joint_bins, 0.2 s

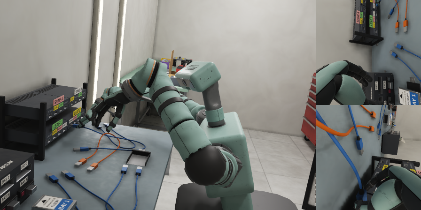R joints 102 74 -76 92 119 -39 -59, 694 -185 71, 70 0 -71, 0 100 0, 14, tips 15 21 105, 14 58 105, 6 38 53. L joints -49 111 115 114 130 -106 32, 447 346 260, 28 41 -87, -82 57 0, 41, tips 13 -13 104, 18 -66 105, 4 -66 105. Torso joints 107. Base. Camera 204 1256 561, 10 -97 -23, -98 -13 11

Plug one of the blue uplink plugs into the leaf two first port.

128 131 127 134 124 131 132 26 127 133 128 127 123 128 128 128 133 128 128 128 128 128 128 128 129 128 128 128 128 128 128 128 128 128 128 128 128 128
